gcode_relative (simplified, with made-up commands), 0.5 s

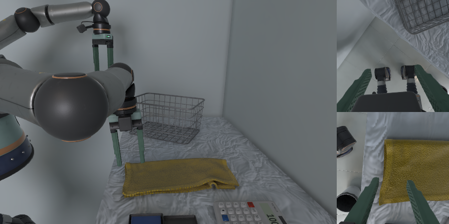R 305 -360 65, 7 -7 -99, 76 -65 10, 51. L 474 -5 271, 0 0 -100, 0 -100 0, 80. Camera -75 -805 361, 74 62 -26, 65 -76 3

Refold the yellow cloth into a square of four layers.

T1 G91 G1 X-4.1 Y2.3 Z-9.1 A-0.7 B-0.5 C-0.6 S50.7
